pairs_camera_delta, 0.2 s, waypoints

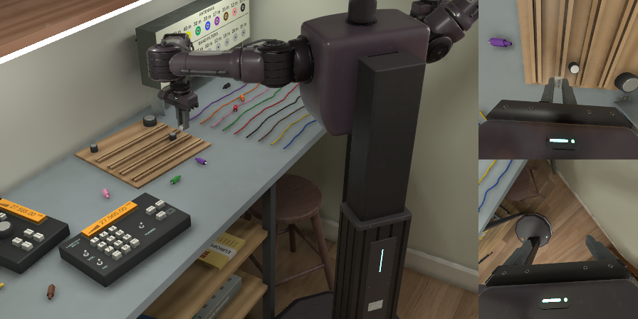R 604 -393 1931, 3 85 53, 95 -18 25, 110. L -189 -120 2015, 2 84 54, -76 -34 56, 15. Base. Camera 1038, -3 -85 -53

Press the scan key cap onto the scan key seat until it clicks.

R: position x=+0 y=+0 z=-1 rotation rx=+0.1 ry=+0.0 rz=+0.0 | L: position x=+1 y=-1 z=-35 rotation rx=+1.5 ry=+0.0 rz=-0.1 grip=-15 | base forward=+0 left=+0 turn_left=+0.0
